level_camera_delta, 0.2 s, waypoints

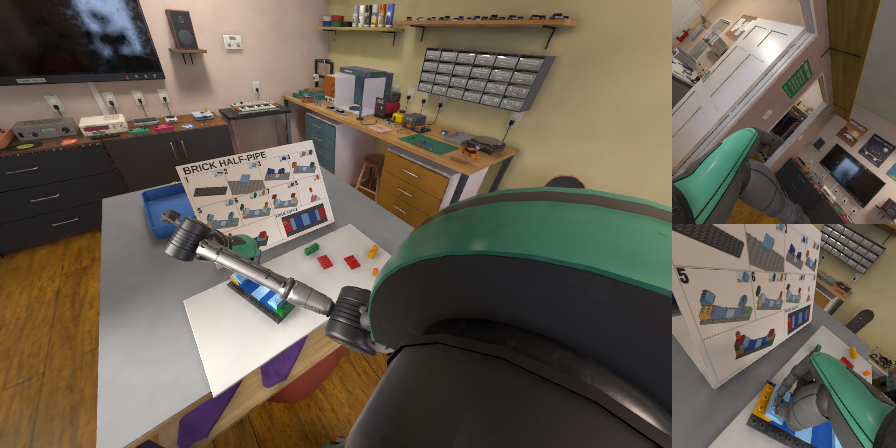R -231 484 426, -15 98 8, 57 2 82, 0, tips 16 39 122, 17 53 123, 7 43 72, -10 40 64, -21 39 57. L -484 128 -273, -31 2 95, 93 22 30, 96, tips 15 12 123, 21 -106 124, 4 -106 125, -13 -107 122, -28 -104 102. Base. Head -51 36. Camera 553, 2 62 79, 100 -4 0

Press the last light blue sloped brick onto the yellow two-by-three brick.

R501511499500500500508t499492503i499509503m500500503r500500503l500500503 B500500500
